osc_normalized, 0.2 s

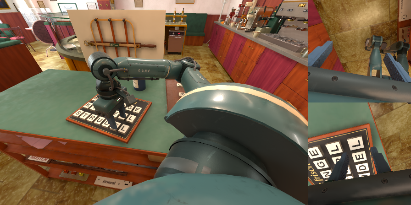R 353 -231 82, 0 0 -100, -24 97 0, 48. L 309 349 191, 0 0 -100, 0 -100 0, 110. Base. Head -55 40. Camera 78 -70 412, 44 -63 -64, -82 -57 0

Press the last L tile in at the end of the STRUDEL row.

[0.068, 0.169, 0.153, 0.000, 0.000, 0.000, -0.37, 0.000, 0.000, 0.000, 0.000, 0.000, 0.000, -1.00, 0.000, 0.000, 0.000, 0.000, 0.000]
